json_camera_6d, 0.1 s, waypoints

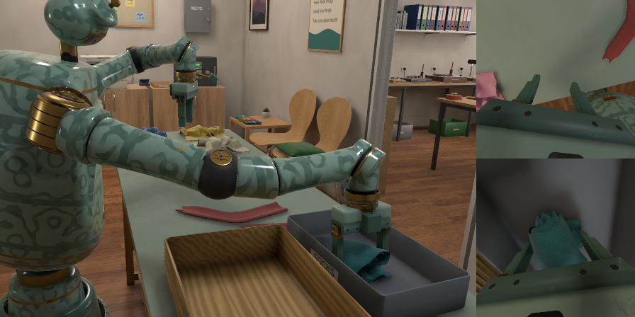R 250 212 877, 3 98 18, 95 -9 31, 91. L -163 -118 1334, -2 96 28, -20 27 -94, 60. Base. Camera 469, 2 -96 -28
{"right": {"position": [0.250, 0.212, 0.877], "rotation": [-0.322, -0.164, 0.932, 0.946, -0.085, 0.312], "gripper": 0.091}, "left": {"position": [-0.163, -0.118, 1.334], "rotation": [0.979, 0.075, -0.190, -0.203, 0.272, -0.941], "gripper": 0.060}, "base": [0.000, 0.000, 0.000]}

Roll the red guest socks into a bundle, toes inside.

{"right": {"position": [0.250, 0.204, 0.875], "rotation": [-0.321, -0.166, 0.932, 0.947, -0.086, 0.311], "gripper": 0.106}, "left": {"position": [-0.162, -0.118, 1.334], "rotation": [0.979, 0.075, -0.190, -0.203, 0.272, -0.941], "gripper": 0.060}, "base": [0.000, 0.000, 0.000]}
